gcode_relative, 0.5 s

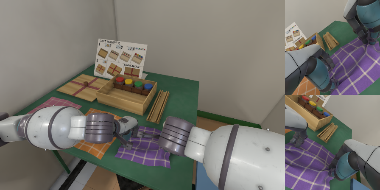R 670 -197 854, 0 0 -100, 100 -2 0, 0, tips 19 43 154, 27 62 154, 6 62 155. L 667 -32 830, 8 -1 -100, -99 14 -8, 41, tips 21 -27 153, 30 -89 155, 6 -89 154. Base. Camera 312 -190 1376, 77 22 -60, 29 -96 1

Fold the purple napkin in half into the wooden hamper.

T2 G91 G1 X-0.1 Y-0.2 Z-8.7
